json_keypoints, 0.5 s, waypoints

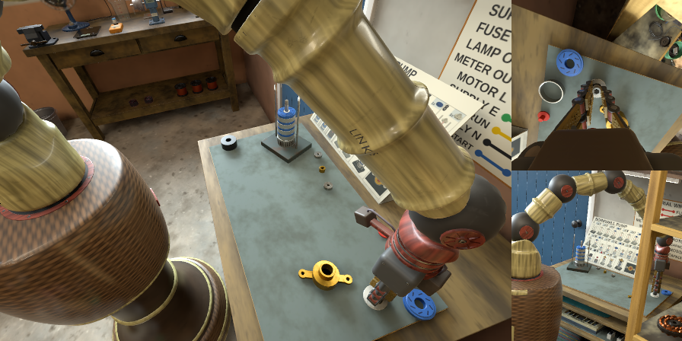R 468 -549 44, 0 0 -100, -100 -4 0, 16. Base. Camera 218 -561 555, 36 59 -72, 81 -58 -8
{"arm": {"points": [467.4, -549.5, 163.7, 485.5, -548.8, 43.7, 450.0, -550.1, 43.6]}, "base": [0.0, 0.0, 0.000]}

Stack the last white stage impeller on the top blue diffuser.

{"arm": {"points": [470.6, -541.8, 192.7, 487.2, -541.1, 72.8, 455.2, -542.9, 72.6]}}
